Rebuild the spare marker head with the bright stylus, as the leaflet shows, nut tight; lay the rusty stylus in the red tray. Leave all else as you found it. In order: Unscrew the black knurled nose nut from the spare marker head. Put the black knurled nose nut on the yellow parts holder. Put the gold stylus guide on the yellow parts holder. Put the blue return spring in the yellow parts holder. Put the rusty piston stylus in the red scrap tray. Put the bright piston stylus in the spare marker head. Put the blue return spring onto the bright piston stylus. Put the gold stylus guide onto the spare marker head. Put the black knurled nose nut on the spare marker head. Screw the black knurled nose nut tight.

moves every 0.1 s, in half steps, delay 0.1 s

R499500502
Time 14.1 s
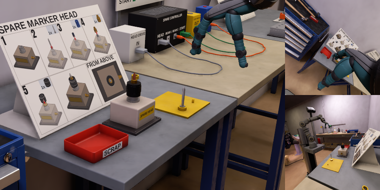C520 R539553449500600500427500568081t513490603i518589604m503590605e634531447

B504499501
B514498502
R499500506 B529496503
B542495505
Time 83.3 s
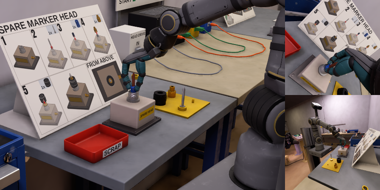C520 R503605549500600500416500555009t513528605i520550605m506549606e584528493

Rt500507498i499499500m499497499
Rt500510498m499496499
Rt501509498
R500496500i499498499
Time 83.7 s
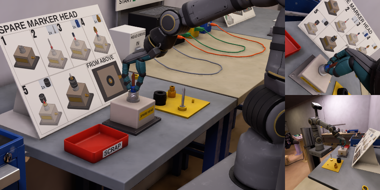C520 R503605549500600500416500555008t513529605i520550606m505549606e584528493

R499492502
R499486502t500506499e513502506
R501480503e516502505
R500472500
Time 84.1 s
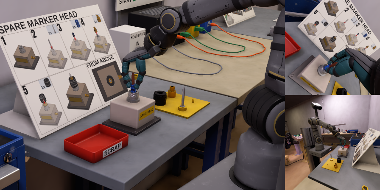C520 R503603549500600500416500555008t513529605i520550606m505549606e585528493

R500462500
R499452502
R501440503
R501424503
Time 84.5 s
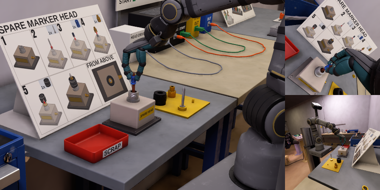C520 R503597549500600500416500555008t513529605i520550606m505549606e588529493

R506412506
R530420527
R559440552t499506498
R584472573t499507498i500497499e545516519
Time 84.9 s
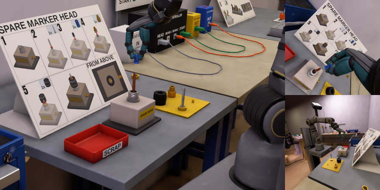C520 R506582551500600501416500555008t513529605i520550606m505549606e592529493

R594500582t499506498
R596524583t499507498
R594538582500500500500
R592548579t500508497m500496498
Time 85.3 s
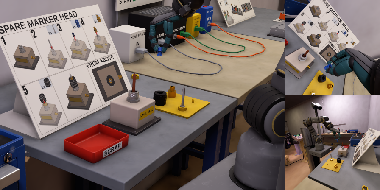C520 R522583565500600500416500555007t512529605i520550605m505549606e599532497

R589556576
R584566573i499497499
R577578569
R568590561
